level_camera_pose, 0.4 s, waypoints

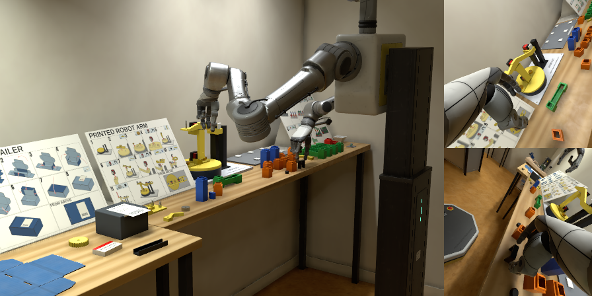R 353 559 2549, 0 100 0, -69 0 -73, 30, tips 13 19 134, 17 82 135, 6 47 80, -11 43 71. L -47 352 2169, 0 100 0, 38 0 -93, 58, tips 13 -13 134, 26 -88 135, 7 -88 135, -11 -43 71. Base. Camera 604, 0 20 98, 100 0 0
R588640887500600500431500427030t500500500i500500500m500500500r500500500 L488588792500600500538500407058t500500500i500500500m500500500r500500500 B500500500

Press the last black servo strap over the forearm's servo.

R588642887499600500431500427023t501505500i500495500
